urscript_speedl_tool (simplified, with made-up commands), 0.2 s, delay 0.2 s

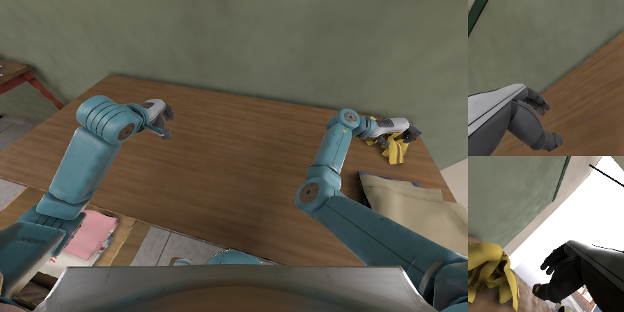R 555 408 352, 70 70 -11, 70 -71 -11, 30, tips 15 24 124, 21 69 125, 4 69 125. L -216 361 372, 0 97 26, 0 26 -97, 50, tips 15 -14 125, 21 -80 125, 5 -80 125. Base. Head 0 55. Camera 1314, 0 82 57, 100 0 0

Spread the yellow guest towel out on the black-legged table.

right: speedl(in_tool([0.005, -0.020, 0.090, 0.00, 0.00, 0.00]), a=5)
right: rq_move(176)
right: set_thumb([0.000, 0.000, 0.000])
right: set_index([0.000, 0.000, 0.000])
right: set_middle([0.000, 0.000, 0.000])
left: speedl(in_tool([0.000, 0.000, 0.000, 0.00, 0.00, 0.00]), a=5)
left: rq_move(120)
left: set_thumb([0.000, 0.000, 0.000])
left: set_index([0.000, 0.000, 0.000])
left: set_middle([0.000, 0.000, 0.000])
set_base([0.000, 0.000, 0.00])
set_head([0.00, 0.00])
